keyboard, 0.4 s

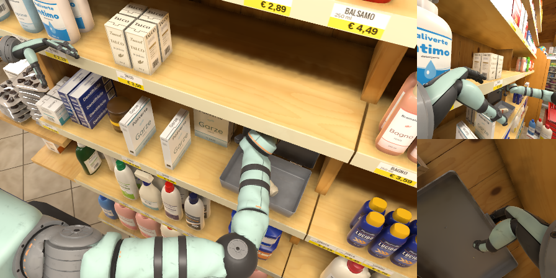R 225 747 649, 44 80 41, 37 -58 73, 40, tips 13 14 104, 18 67 105, 4 67 105. L -362 524 630, 70 45 -56, -72 39 -58, 81, tips 13 10 103, 18 -89 104, 3 -89 105. Camera 948, 0 79 62, 100 0 0

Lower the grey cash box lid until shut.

R> a32 f1 s65 i3 l1 x24 thumb 0 7 -2 index -1 -5 -1 middle 0 -5 -1
